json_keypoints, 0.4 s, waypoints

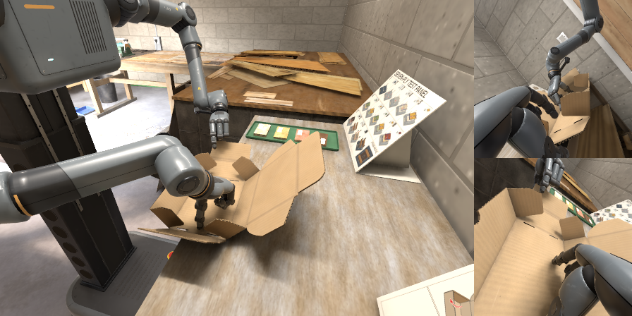R 463 -55 14, 0 0 -100, 34 94 1, 71, tips 17 -13 121, 29 106 123, 6 44 75, -13 40 67. L 381 196 64, 21 -53 -82, -31 76 -57, 30, tips 17 -14 124, 26 -78 125, 6 -44 75, -13 -40 67. Base. Camera 633 -460 454, -22 82 -53, 96 26 0
{"right": {"points": [462.8, -55.1, 134.3, 447.6, -97.4, 14.0, 478.8, -11.7, 14.6], "thumb": [16.9, -12.6, 121.2], "index": [29.1, 106.4, 123.2], "middle": [5.6, 43.8, 75.1], "ring": [-13.1, 40.3, 66.6]}, "left": {"points": [355.8, 260.4, 162.3, 373.7, 215.5, 49.6, 389.1, 177.3, 78.5], "thumb": [16.8, -14.2, 123.9], "index": [26.4, -78.0, 125.0], "middle": [5.6, -44.1, 75.0], "ring": [-13.1, -40.3, 66.9]}, "base": [0.0, 0.0, 0.000]}

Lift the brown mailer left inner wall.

{"right": {"points": [462.3, -57.1, 128.4, 448.1, -95.7, 7.6, 477.9, -13.7, 9.3], "thumb": [16.8, -8.1, 122.1], "index": [30.1, 111.3, 120.3], "middle": [5.6, 43.8, 74.4], "ring": [-13.1, 40.2, 66.4]}, "left": {"points": [363.1, 187.5, 240.5, 377.2, 151.5, 124.3, 393.4, 111.7, 149.1], "thumb": [16.8, -15.2, 122.9], "index": [26.2, -77.6, 125.2], "ring": [-13.1, -39.5, 67.0]}, "base": [0.1, 0.0, 0.000]}
